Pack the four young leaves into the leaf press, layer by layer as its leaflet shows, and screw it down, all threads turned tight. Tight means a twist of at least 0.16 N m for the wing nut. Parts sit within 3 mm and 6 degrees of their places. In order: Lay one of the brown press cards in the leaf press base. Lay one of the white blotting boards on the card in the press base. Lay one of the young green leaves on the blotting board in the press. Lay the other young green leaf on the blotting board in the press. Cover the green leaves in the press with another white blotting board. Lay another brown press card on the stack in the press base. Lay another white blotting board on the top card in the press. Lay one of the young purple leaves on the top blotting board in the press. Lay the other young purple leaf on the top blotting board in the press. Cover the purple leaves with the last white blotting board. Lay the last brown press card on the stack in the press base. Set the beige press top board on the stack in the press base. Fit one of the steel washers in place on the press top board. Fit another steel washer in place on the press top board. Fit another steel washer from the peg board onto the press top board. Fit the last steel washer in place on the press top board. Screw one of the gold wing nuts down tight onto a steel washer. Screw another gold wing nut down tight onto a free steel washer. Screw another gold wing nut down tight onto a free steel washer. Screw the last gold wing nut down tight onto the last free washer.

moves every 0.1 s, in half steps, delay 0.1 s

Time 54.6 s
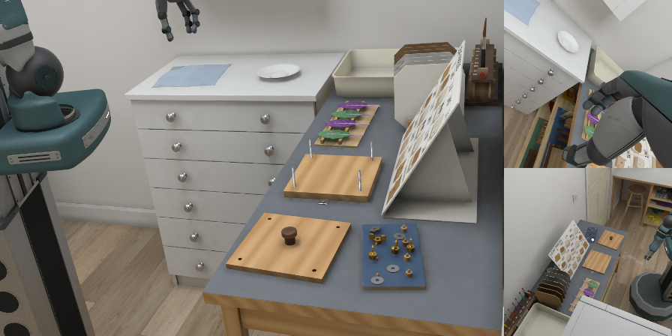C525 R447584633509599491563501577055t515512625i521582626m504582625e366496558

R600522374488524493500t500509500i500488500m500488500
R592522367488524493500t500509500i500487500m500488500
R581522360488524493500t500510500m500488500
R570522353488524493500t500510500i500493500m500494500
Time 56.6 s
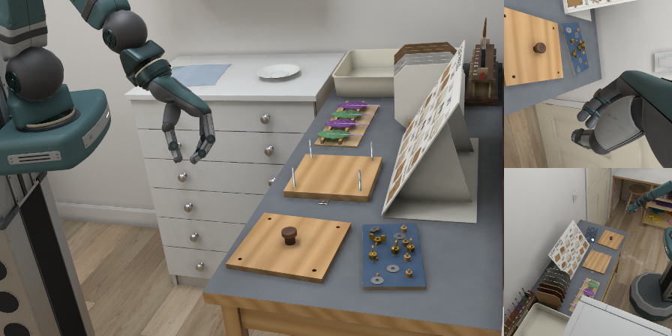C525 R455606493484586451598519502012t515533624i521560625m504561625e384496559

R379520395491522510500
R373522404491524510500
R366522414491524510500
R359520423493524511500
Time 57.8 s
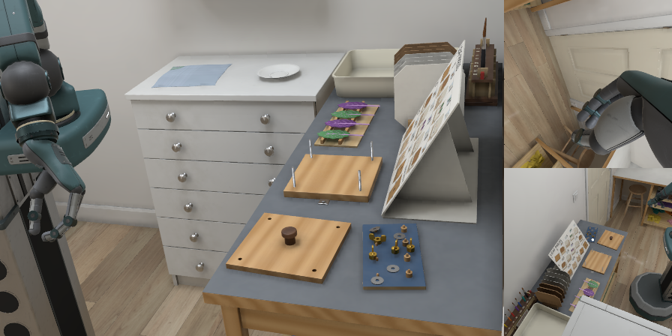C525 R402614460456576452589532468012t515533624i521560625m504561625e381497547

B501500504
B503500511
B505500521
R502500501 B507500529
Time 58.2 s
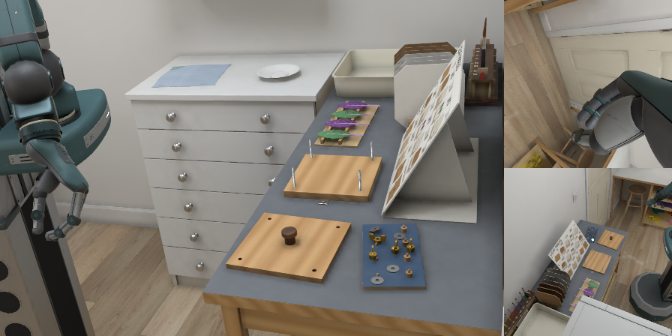C525 R404614461457576452590532470012t515533624i521560625m504561625e381497547

R502500501 B509500537
B511500544
B513501552
R502500501 B515501559
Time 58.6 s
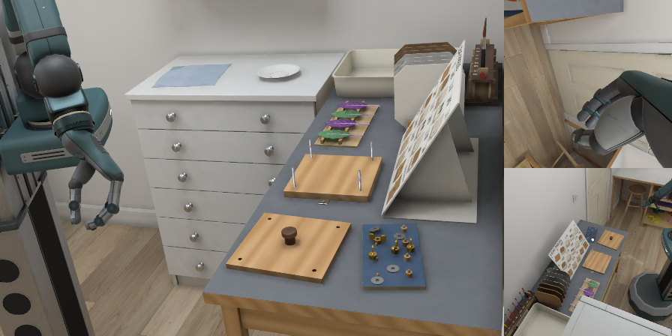C525 R420614467463576447593532480012t515533624i521560625m504561625e387497549

B517501565
B518501570
B519501575
B520501579
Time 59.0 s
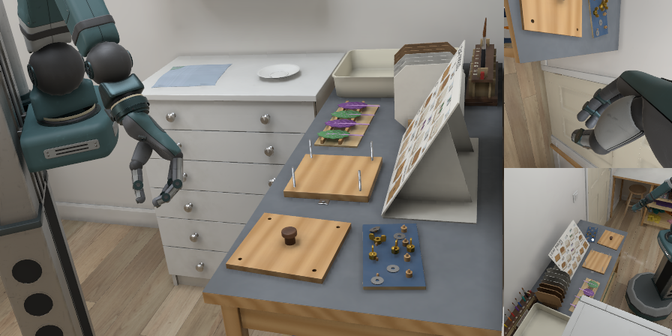C525 R445614480473576441595532498012t515533624i521560625m504561625e396497555

B521502582
R502500501 B521502585
B521502586
B522502586
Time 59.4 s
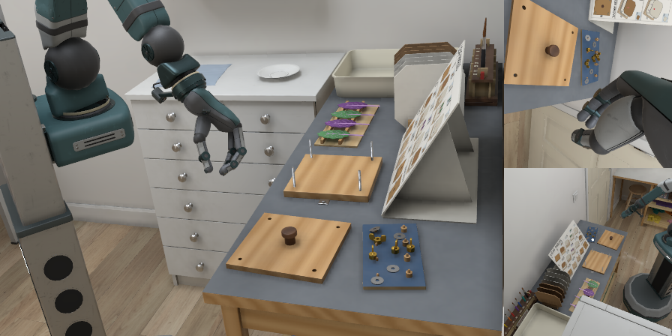C525 R472614504488576436593532521012t515533624i521560625m504561625e406497564

B522502587
B522502586
B521502585
B521502582
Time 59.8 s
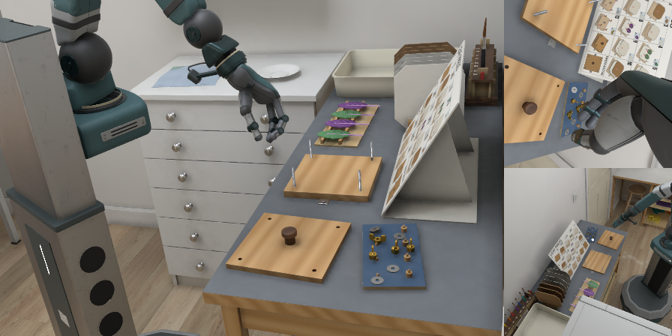C525 R493614534504576435584532543012t515533624i521560625m504561625e414497577

B520502578
B519502573
B517502568
B516501563
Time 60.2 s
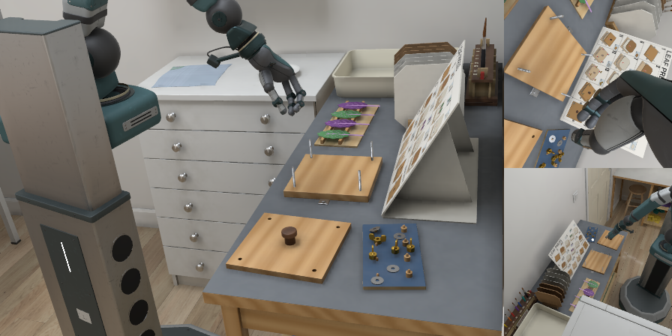C525 R505614566519576438573532561012t515533624i521560625m504561625e419497590

B515501557
B513501551
B511501544
B509501536
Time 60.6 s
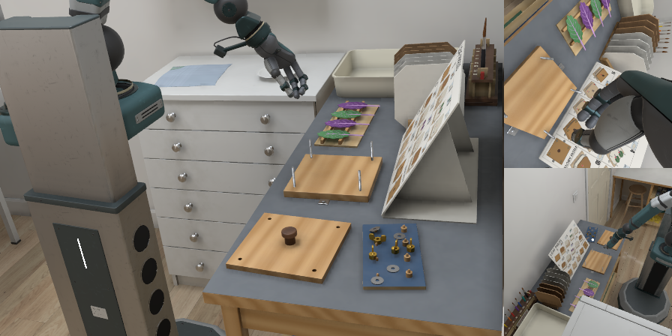C525 R509614589528576442562532572012t515533624i521560625m504561625e421497600

R500500498 B507501528
B504501520
B502501511
R500498498 B504501504
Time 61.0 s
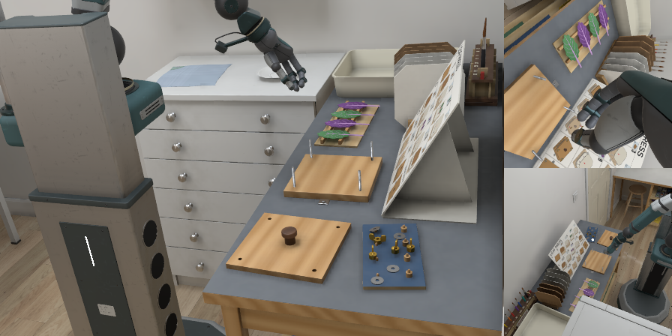C525 R510614600533576444557532576012t515533624i521560625m504561625e421497605

B514501501
R500500502 B526501499
B531500496
B522500494
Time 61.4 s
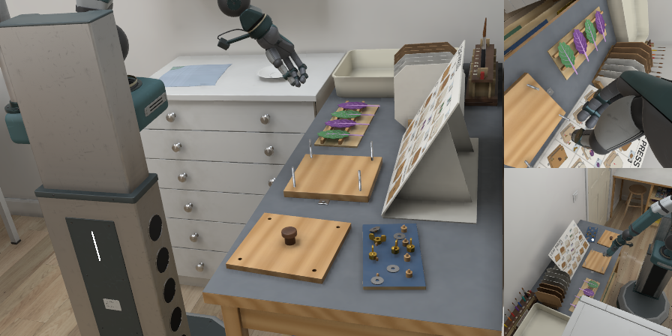C525 R512614608533576444556532577012t515533624i521560625m504561625e422497610

hold
hold
hold
hold
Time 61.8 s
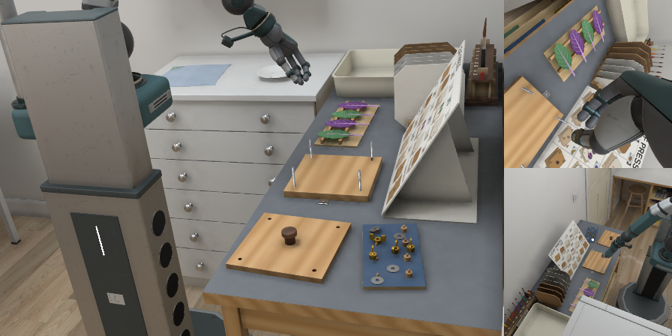C525 R513614609533576444557532576012t515533624i521560625m504561625e424497615

hold
hold
hold
hold
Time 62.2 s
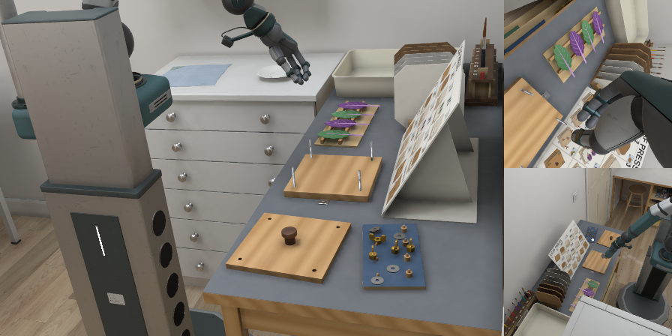C525 R513614610533576444556532576012t515533624i521560625m504561625e424497615

hold
R500492500e500492500
R500482500e500482500
R500480500e500480500
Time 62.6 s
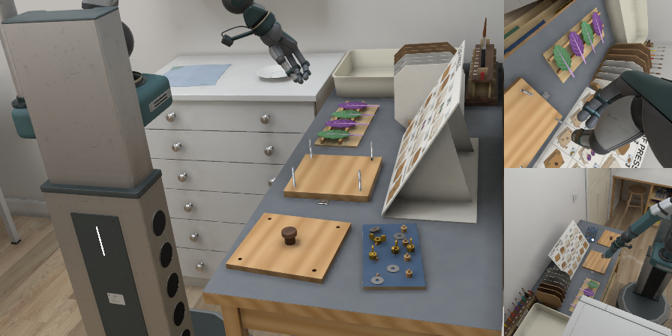C525 R513614610533576444556532576012t515533624i521560625m504561625e424497615

R500490500e502488500
hold
hold
hold
R513506528498490490500
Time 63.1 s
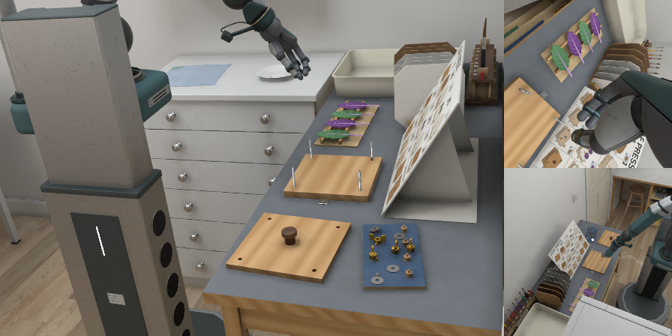C525 R513611610533576444556532576012t515533624i521560625m504561625e424494615

R528514553495480480500
R534518569495476474500
R536518571495476472500
R534518573497476472500
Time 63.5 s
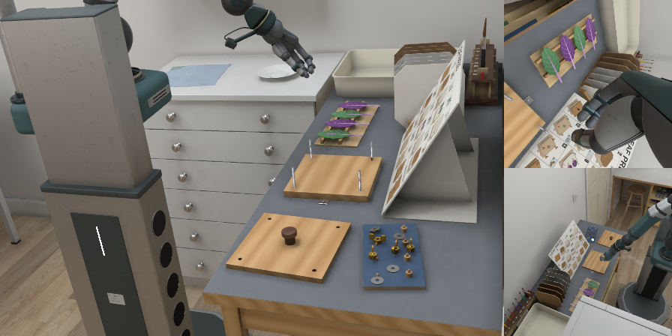C525 R517613617544572446552529580012t515533624i521560625m504561625e429495617

R536520575497476470500
R538522579497476470500
R538522579497478470500
R538520579497478468500
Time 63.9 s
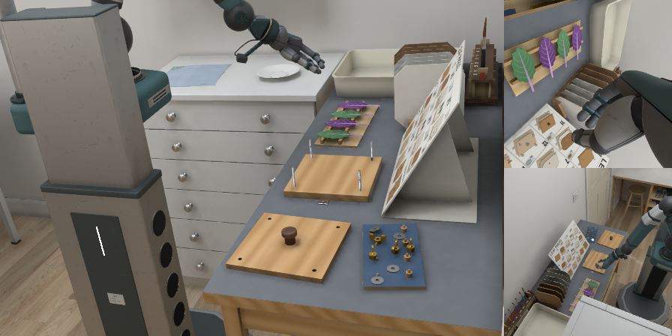C525 R526616631566559453543521588012t515533624i521560625m504561625e440500623

R541522581499480468500
R543522583499480468500
R543524585499480466500
R541524585501482466500
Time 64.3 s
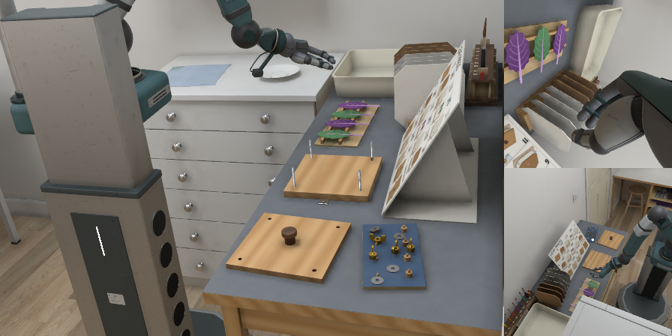C525 R536621649584540465533514594012t515533624i521560625m504561625e454510631

R543524585501484466500
R545524587501484466500
R545526589501486466500
R547528591503486466500
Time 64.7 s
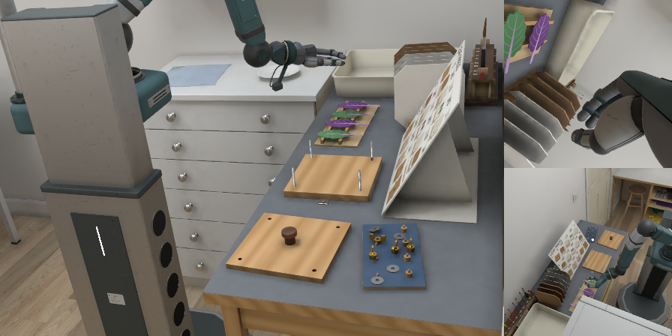C525 R546625666595519475524507597012t515533624i521560625m504561625e466524641

R549528593503488468500
R549530595501488476500
R549532593502490484500
R555538582502492490500
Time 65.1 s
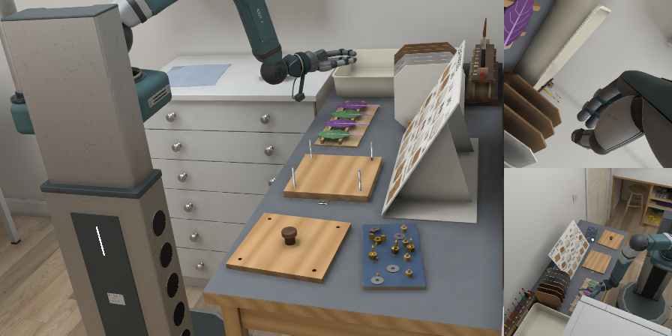C525 R557630684599499483517501599012t515533624i521560625m504561625e473543651

R560544568
R567546538500500500500
R566542512500504502500
R542526499
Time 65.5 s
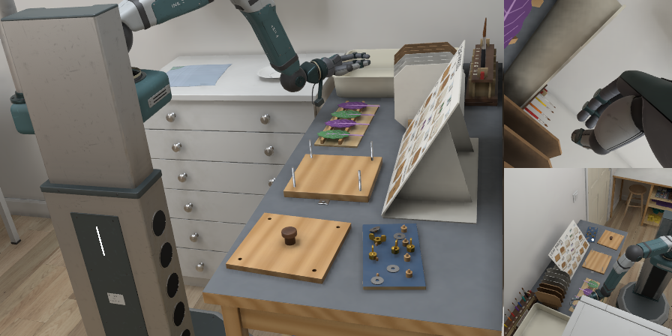C525 R570638697599494486514500599012t515533624i521560625m504561625e477559656

R514510502
R500502502
hold
hold
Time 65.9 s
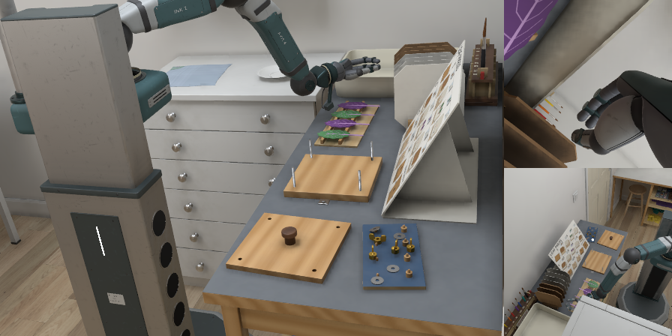C525 R575641697599495485515500599012t515533624i521560625m504561625e478564655

hold
R522498497500502500500
R544500495500504500500
R554500490500504500500
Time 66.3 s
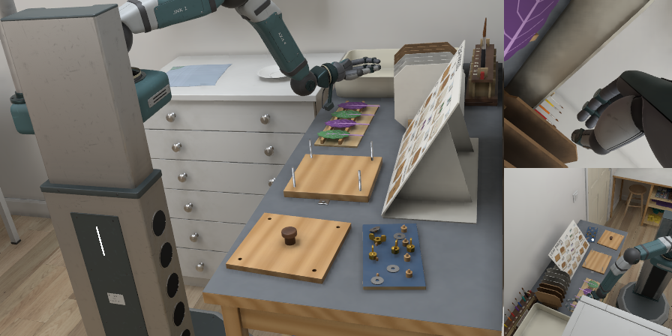C525 R576641697599495484516500599012t515533624i521560625m504561625e479565655

R550502490500504500500
R544498493502504500500
R536500495
R522500495500502500500
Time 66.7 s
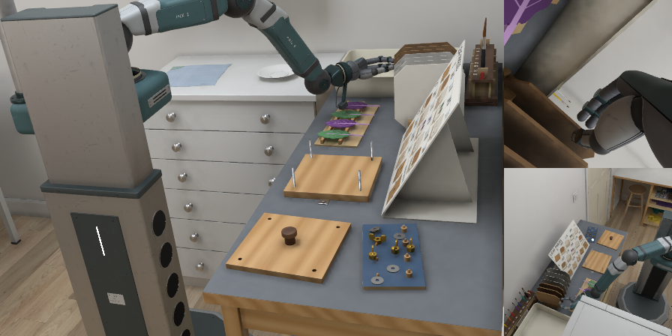C525 R587641695598495481519499598012t515533624i521560625m504561625e480571652

hold
R500498500
Rt500504500i500496500m500496500
Rt501507498i500495498m500497499
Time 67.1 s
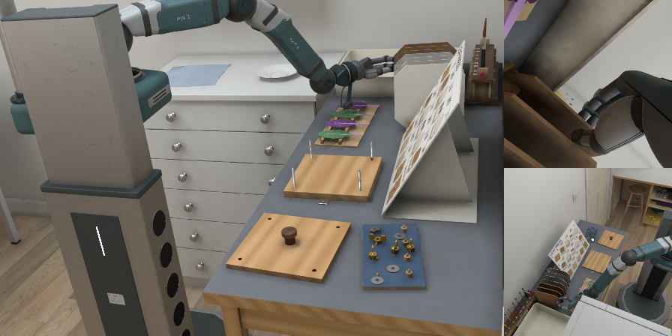C525 R590641694598495480520499598012t515533624i521560625m504561625e481573652

Rt500503500i500497500m500497500
Rt501508498i500495498m500497499
Rt502515495i499490497m500495498
Rt502519492i499487495m500494497
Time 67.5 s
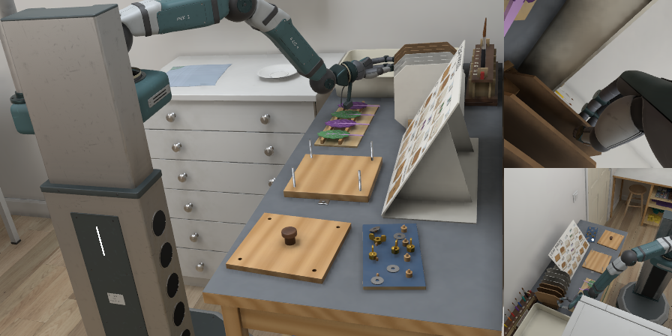C525 R590641694598495480520499598004t515538623i521557625m504557625e481573652

Rt502519492i499487495m500494497
Rt504529484i499479489m501490495
Rt504530483i499478489
Rt505531482i499477488m501489494
R500500500
Rt504531483
hold
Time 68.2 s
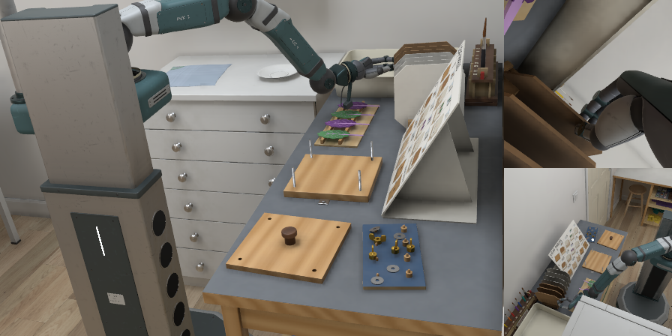C525 R590641695598495480520499598000t515542622i521554624m504555624e481573652

hold
hold
hold
R502500496
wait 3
R500474500
R498448500
R488432500498500500500
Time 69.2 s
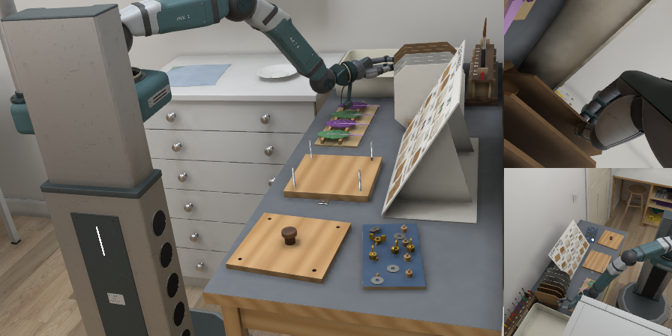C525 R590640694598495480520499598000t515542622i521554624m504555624e481572652

R472434503494498502500
R444440510488496504500
R418446515484492504500
R403448519480490505500
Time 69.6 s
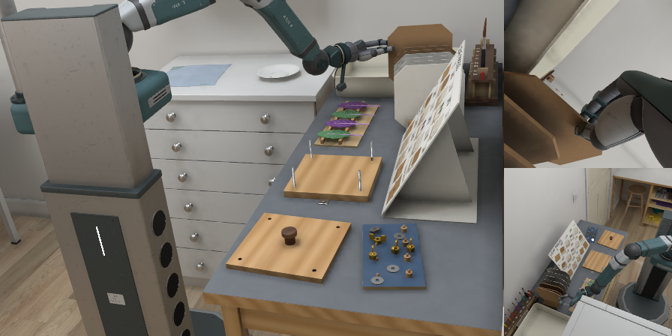C525 R584627696598496482518504598000t515542622i521554624m504555624e478555652

R402450517480490505500
R402450517480488505500
R402452513478488505500
R402456501474488505500
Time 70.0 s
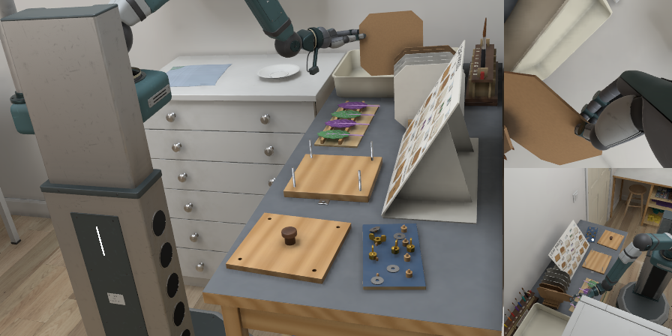C525 R566618699599497489511516598000t515542622i521554624m504555624e467534653

R405462483470490505500
R423476454468494507500
R440490430464498507500
R455504411464502509500
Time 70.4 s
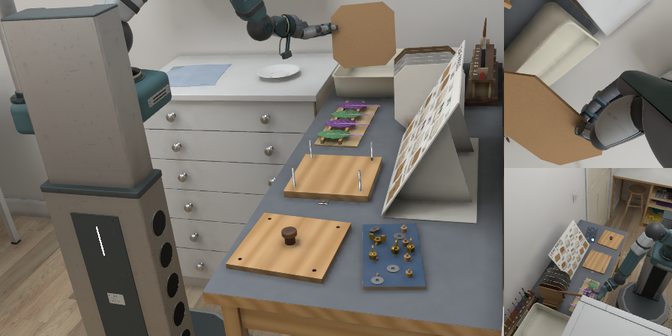C525 R544609697600500498502538593000t515542622i521554624m504555624e455518649

R465510403464504511500
R469512397464504511500
R471512395462504513500
R469512393464504513500
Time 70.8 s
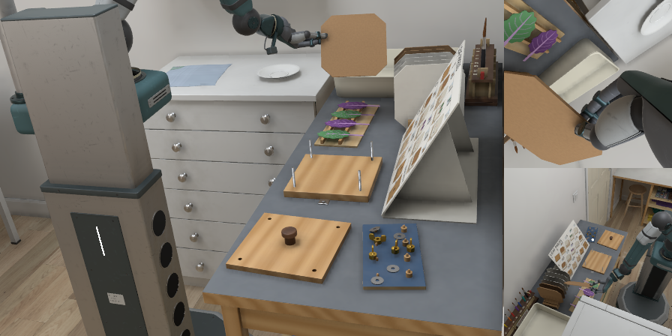C525 R536610678600506496500560580000t515542622i521554624m504555624e448508640

R469514391464504515500
R469514391467504517500
R471512391467504519500
R469512389469504521500
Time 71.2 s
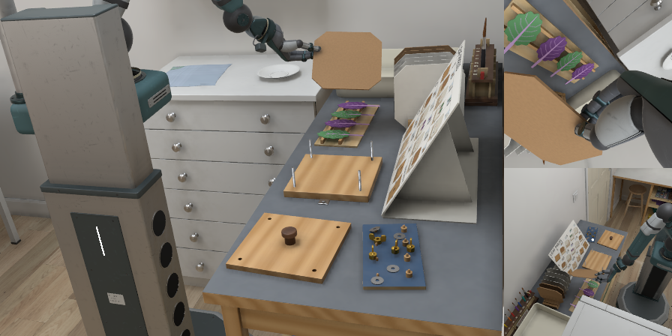C525 R528613657599514492494577563000t515542622i521554624m504555624e442502631

R469512389469504521500
R469512389471504523500
R470512387475504525500
R468512387477504527500
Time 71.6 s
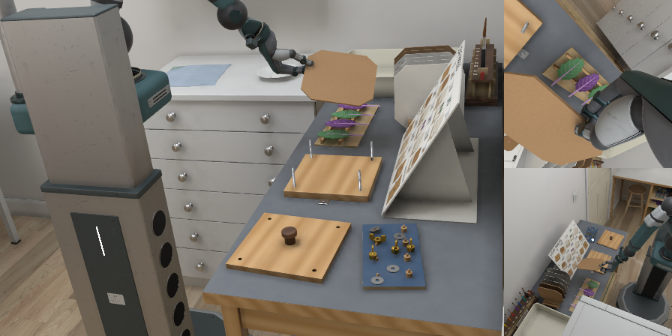C525 R521616636595526486482587545000t515542622i521554624m504555624e436498623

R468512387479504527500
R468510387481506529500
R468512387485506528500
R470510385487506530500
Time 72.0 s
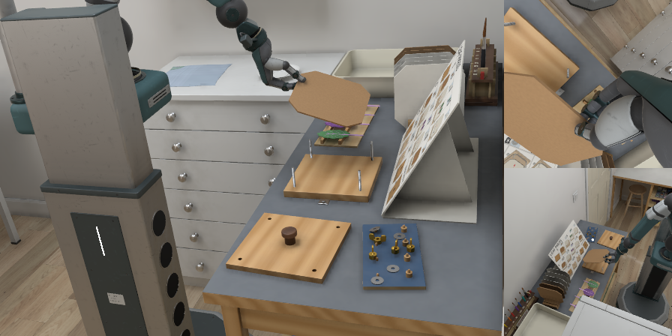C525 R514619614589541479467588533000t515542622i521554624m504555624e431496617

R471510393489506528500
R482506427495504518500
R493504464
hold
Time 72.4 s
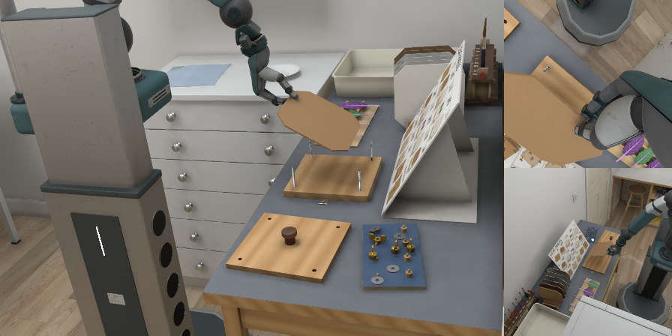C525 R508621596580554474452583528000t515542622i521554624m504555624e431496612

R500500494
hold
hold
R500500498
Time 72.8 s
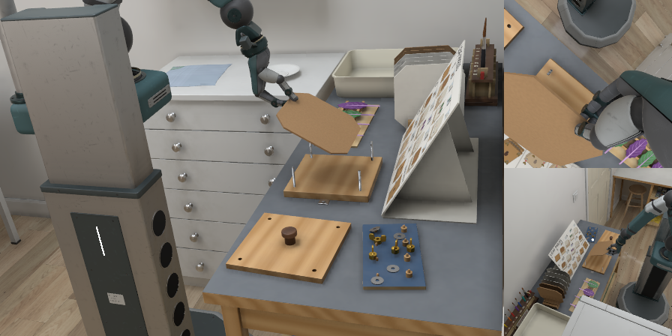C525 R508621594579555473452583528000t515542622i521554624m504555624e431496611

R500500498
hold
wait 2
R504540510500498490500
R511582522499496480500
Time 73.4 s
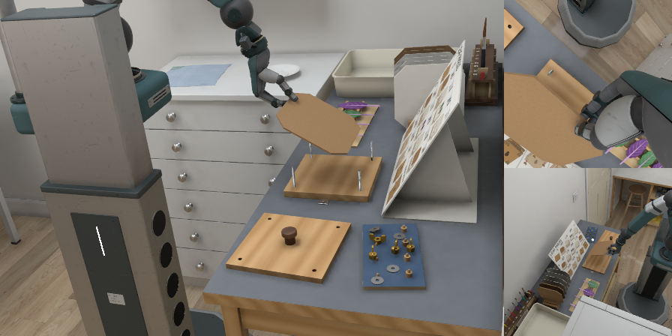C525 R508621594579555473452583528000t515542622i521554624m504555624e431496611

R513602528499496476500
R515596526499496476500
R509576518500496484500t504530483i499476487m500490495
R508552510500498492500
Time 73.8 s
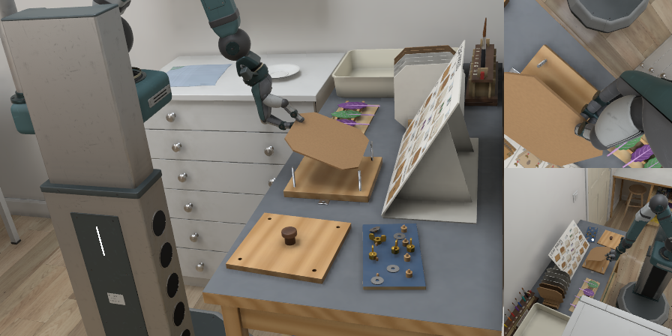C525 R511639598587542474464590526000t515542622i521554624m504555624e451506610

R508540504
R508538500500500498500
R504536500500500494500
R500534500500500486500
